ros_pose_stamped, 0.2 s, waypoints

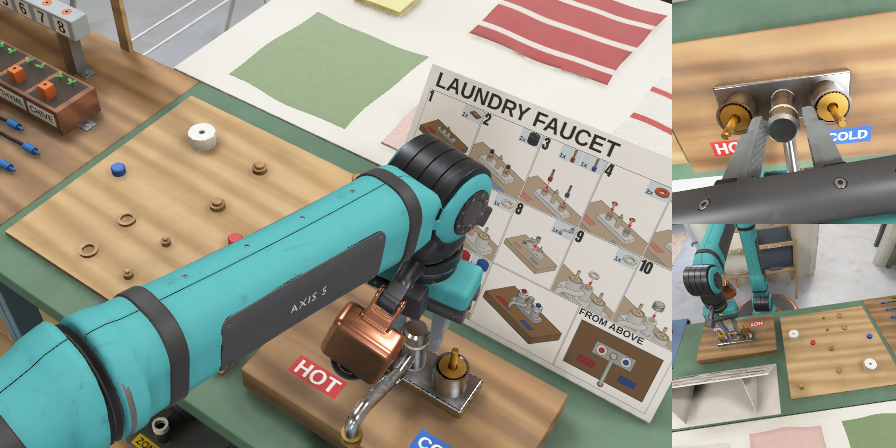R 534 -153 122, 0 0 -100, -3 -100 0, 36. Camera 4 -327 873, 61 32 -72, 47 -88 0
pose: {position: {x: 0.5345, y: -0.1530, z: 0.1220}, orientation: {x: -1.000, y: 0.017, z: 0.000, w: 0.001}}
gripper: {position: 0.0358}

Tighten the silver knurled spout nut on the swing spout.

pose: {position: {x: 0.5347, y: -0.1527, z: 0.1225}, orientation: {x: -1.000, y: -0.003, z: 0.001, w: 0.001}}
gripper: {position: 0.0443}
